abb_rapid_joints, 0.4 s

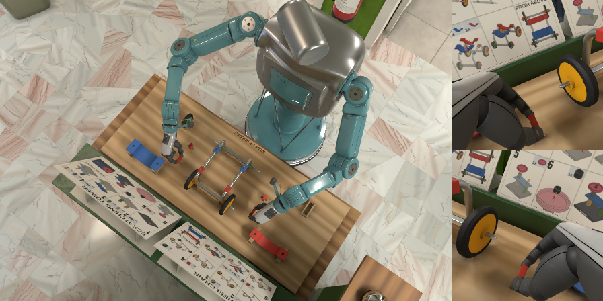R joints 67 44 -53 87 62 -54 42, 649 -208 67, 0 44 -90, 100 0 0, 7, tips 15 31 124, 15 62 125, 6 44 64. L joints 53 25 -24 88 44 -72 32, 650 172 66, 0 -44 -90, -100 0 0, 7, tips 15 -31 124, 15 -62 125, 7 -44 64. Torso joints 210. Base. Camera 989 269 1808, -26 -18 -95, -59 81 1
T_ROB_R: MoveAbsJ [67.0,44.0,-52.7,86.8,62.4,-54.4,42.1], vmax, fine, tool0;
T_ROB_R: g_MoveTo 7.1;
T_ROB_R: Set_thumb [15.3,31.0,124.1];
T_ROB_R: Set_index [15.4,62.0,124.9];
T_ROB_R: Set_middle [6.5,44.1,63.7];
T_ROB_L: MoveAbsJ [53.3,24.8,-24.1,87.5,43.6,-72.1,32.0], vmax, fine, tool0;
T_ROB_L: g_MoveTo 7.0;
T_ROB_L: Set_thumb [15.3,-30.9,123.9];
T_ROB_L: Set_index [15.3,-61.8,125.3];
T_ROB_L: Set_middle [6.5,-43.9,64.0];
Set_torso [209.9];
Set_base [0.0,0.0,0.0];

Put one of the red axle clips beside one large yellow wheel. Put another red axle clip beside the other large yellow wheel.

T_ROB_R: MoveAbsJ [73.4,37.5,-53.0,83.9,60.4,-60.3,45.3], vmax, fine, tool0;
T_ROB_R: g_MoveTo 0.0;
T_ROB_R: Set_thumb [17.3,51.8,117.1];
T_ROB_R: Set_index [18.4,43.7,117.7];
T_ROB_R: Set_middle [6.5,44.8,62.5];
T_ROB_L: MoveAbsJ [61.8,19.0,-26.9,83.2,40.5,-76.8,36.1], vmax, fine, tool0;
T_ROB_L: g_MoveTo 0.0;
T_ROB_L: Set_thumb [17.1,-51.2,117.2];
T_ROB_L: Set_index [18.6,-42.7,118.1];
T_ROB_L: Set_middle [6.5,-44.9,62.2];
